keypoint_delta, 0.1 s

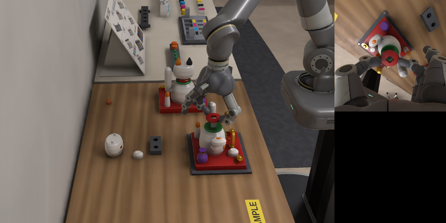R 143 762 1143, -1 100 2, -72 -2 69, 41, tips 0 -34 158, 30 94 176, 0 30 161, -30 103 174. Base. Camera 904, 0 54 84, 100 0 0

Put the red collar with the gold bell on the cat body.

R500505500489500512511500492t500507498i500500500m500489496r500506496 B500500500
